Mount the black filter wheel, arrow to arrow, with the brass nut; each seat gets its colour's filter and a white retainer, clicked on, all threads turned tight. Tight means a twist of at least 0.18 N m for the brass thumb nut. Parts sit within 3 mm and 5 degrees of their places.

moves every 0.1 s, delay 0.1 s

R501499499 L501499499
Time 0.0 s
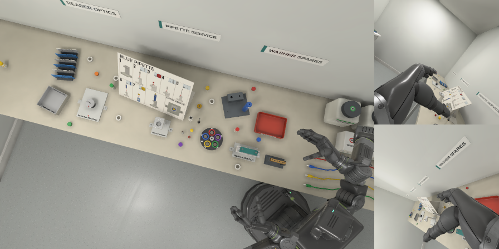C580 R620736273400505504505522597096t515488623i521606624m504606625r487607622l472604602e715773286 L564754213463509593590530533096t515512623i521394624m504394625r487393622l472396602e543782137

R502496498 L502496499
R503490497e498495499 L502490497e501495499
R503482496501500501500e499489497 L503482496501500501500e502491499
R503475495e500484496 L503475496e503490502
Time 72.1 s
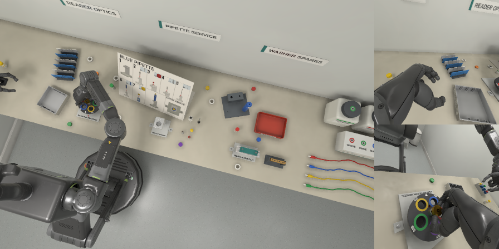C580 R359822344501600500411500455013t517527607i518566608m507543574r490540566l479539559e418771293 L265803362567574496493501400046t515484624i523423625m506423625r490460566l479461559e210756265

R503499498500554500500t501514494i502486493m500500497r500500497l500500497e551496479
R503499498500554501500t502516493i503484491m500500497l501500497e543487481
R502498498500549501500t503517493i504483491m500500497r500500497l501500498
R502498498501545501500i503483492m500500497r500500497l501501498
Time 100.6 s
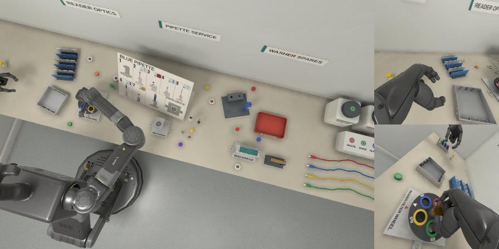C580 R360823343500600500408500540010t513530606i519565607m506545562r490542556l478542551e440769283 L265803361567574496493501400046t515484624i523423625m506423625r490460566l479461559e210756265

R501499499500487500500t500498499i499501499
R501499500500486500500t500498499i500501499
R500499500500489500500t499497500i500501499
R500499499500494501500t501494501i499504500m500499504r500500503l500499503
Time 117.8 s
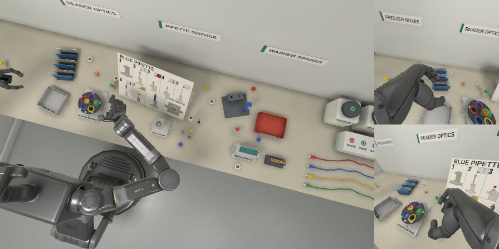C580 R403789325434574511515500599029t516517607i516577608m506543574r490540566l479539559e482766237 L299771355566574511516500401046t515484624i523423625m506423625r490460566l479461559e218755268

B504450484
B504444482
B504439481
B504436480
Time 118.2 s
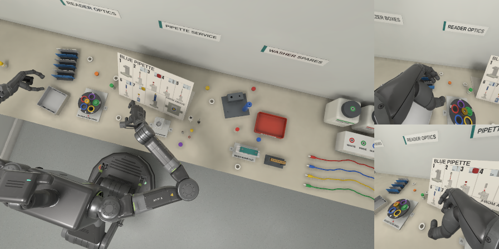C580 R429789317434574514520500598029t516517607i516577608m506543574r490540566l479539559e502766227 L327771352566574508511500401046t515484624i523423625m506423625r490460566l479461559e240755269

B504432478
B504429477
B504428477
B504427476
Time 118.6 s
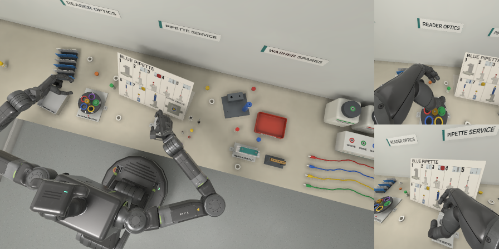C580 R463789305435574518526500596029t516517607i516577608m506543574r490540566l479539559e529766211 L363771347567574504505500400046t515484624i523423625m506423625r490460566l479461559e271755269

B504427476
B504429477
B504430478
B504434479
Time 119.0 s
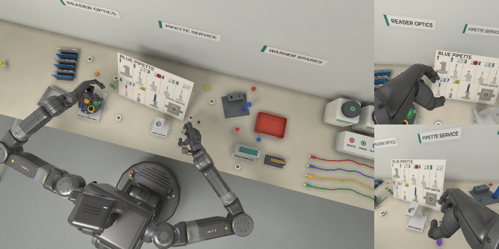C580 R502789288437574523534500594029t516517607i516577608m506543574r490540566l479539559e564766186 L406771337567575499498500400046t515484624i523423625m506423625r490460566l479461559e312755266

B504438480
B504443482
B504448483
B503454485
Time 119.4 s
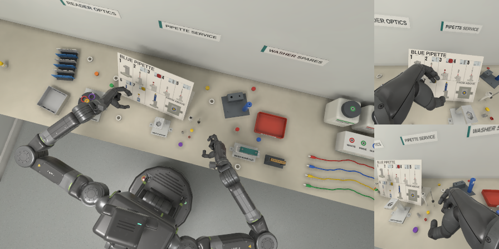C580 R527789276438574526538499592029t516517607i516577608m506543574r490540566l479539559e581766173 L433771329566575495493500400046t515484624i523423625m506423625r490460566l479461559e332755264

B503462488
B502469491
B502477493
B501485495
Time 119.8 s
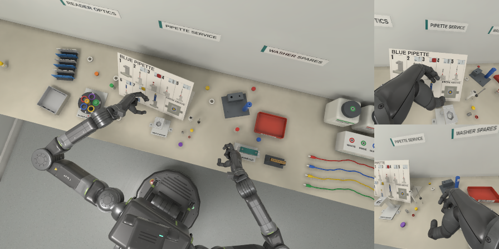C580 R545789265439574528541500591029t516517607i516577608m506543574r490540566l479539559e598766159 L453771322566575493489500401046t515484624i523423625m506423625r490460566l479461559e353755260

hold
B502496498
B506492497
B511484494
